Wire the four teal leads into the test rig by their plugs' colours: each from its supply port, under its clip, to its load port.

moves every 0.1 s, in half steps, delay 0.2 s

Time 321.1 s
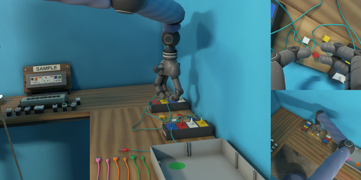C514 R531603630494600508455490589018t500479658i515519660m485519659e494492527

R505508493494586501500e497520508
R504510495494586501500e497514508
R506510495494588501500e500500509
R509508495494590501500e498508510
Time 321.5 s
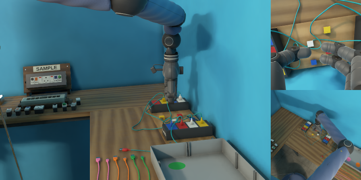C514 R533606628496600505517496598019t500479658i515520660m485520660e494493528

R506510495496590500500e496526509
R504510495496590500500e496516506
R506508495495588498500e500500509
R506508495495590498500e498506510
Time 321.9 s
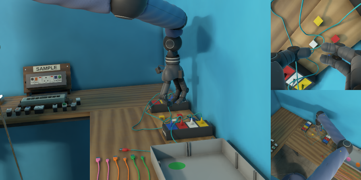C514 R535608627497600503574500568019t500479658i515520660m485520660e494496529

R506510495496590497500e500504509
R506510495496586497500e500500509
R504506495496574497500e498506510
R504502498499554498500
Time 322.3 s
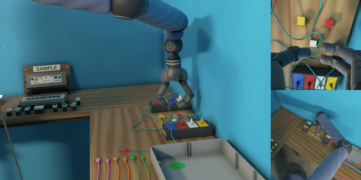C514 R537611625499600501600501508019t500479658i515520660m485520660e494496530

R502502499499532498500
hold
hold
R496498502500500500500
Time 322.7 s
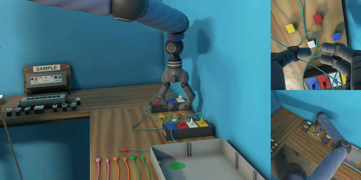C514 R539612625500600500596500473019t500479658i515520660m485520660e493497531

hold
R498506510504498498500
R502522526510492497500
R504536534512488496500
R503540528510490497500
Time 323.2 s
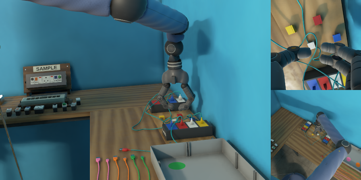C514 R539614626501600501597500474019t500479658i515520660m485520660e493498531

R499536516508494498500
R498532505
R499522503
hold
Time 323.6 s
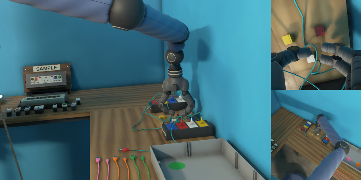C514 R540622631501600508598500480019t500479658i515520660m485520660e492504532

R498500501
Rt500503500i500497500m500497500
Rt500505500i500495500m500496500
Rm500496500
Rt500504500i500495500m500496500
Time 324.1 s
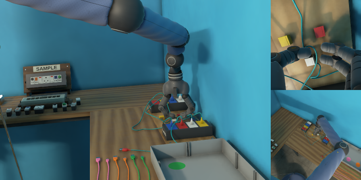C514 R540625631502600508598500480019t500479658i515520660m485520660e491506532

Rt500503500i500495500m500496500
Rt500503500i500495500m500496500
Rt500503500i500495500m500496500
Rt500504500i500495500m500496500
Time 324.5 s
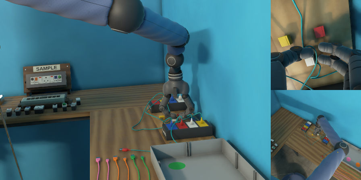C514 R540625631502600508598500480009t500484658i515514660m485515660e491506532

Rt500504500i500495500m500495500
Rt500504500i500495500m500495500
Rt500504500i500495500m500495500
Rt500504500m500495500
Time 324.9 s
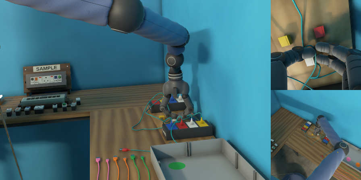C514 R540625631502600508598500480000t500488659i515508660m485510660e491506532

Rt500505500m500494500
Rt500505499
Rt500502498i500497499m500497498
Rt500504496i500495497m500496496
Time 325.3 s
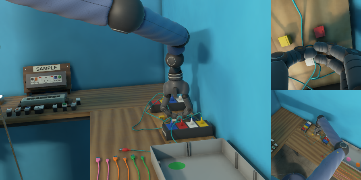C514 R540625631502600508598500480000t500491660i515505661m485507662e491506532

hold
Rt500505497
Ri500496498m500496498
R496496500
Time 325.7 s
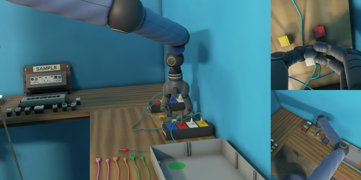C514 R540625631502600508598500480000t500491660i515504661m485506661e491506532

hold
R496498502
R496498502e502496508
hold
hold
